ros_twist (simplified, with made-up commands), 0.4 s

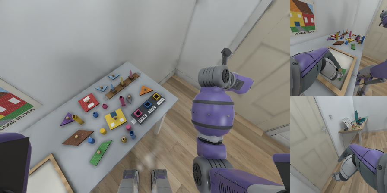R 432 -381 191, 66 -38 -64, -50 -87 0, 26, tips 15 18 124, 15 75 126, 6 44 75, -10 40 66. L -71 405 50, 2 -65 -76, -100 -2 -1, 2, tips 14 -35 124, 16 -59 125, 7 -44 68, -10 -41 61. Base. Head 0 59. Camera 103 0 591, 52 0 -86, 0 -100 0

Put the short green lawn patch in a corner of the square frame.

right_twist: {linear: {x: 0.000, y: 0.000, z: 0.000}, angular: {x: 0.00, y: 0.00, z: 0.00}}
right_gripper: {position: 0.026}
right_thumb: {thumb_x: 0.000, thumb_y: 0.000, thumb_z: 0.000}
right_index: {index_x: 0.000, index_y: 0.000, index_z: 0.000}
right_middle: {middle_x: 0.000, middle_y: 0.000, middle_z: 0.000}
right_ring: {ring_x: 0.000, ring_y: 0.000, ring_z: 0.000}
left_twist: {linear: {x: -0.025, y: 0.009, z: -0.007}, angular: {x: 0.00, y: 0.00, z: 0.00}}
left_gripper: {position: 0.000}
left_thumb: {thumb_x: 0.000, thumb_y: 0.000, thumb_z: 0.000}
left_index: {index_x: 0.000, index_y: 0.000, index_z: 0.000}
left_middle: {middle_x: 0.000, middle_y: 0.000, middle_z: 0.000}
left_ring: {ring_x: 0.000, ring_y: 0.000, ring_z: 0.000}
cmd_vel: {linear: {x: 0.000, y: 0.000}, angular: {z: 0.000}}
head: {pan: 0.00, tilt: 0.00}
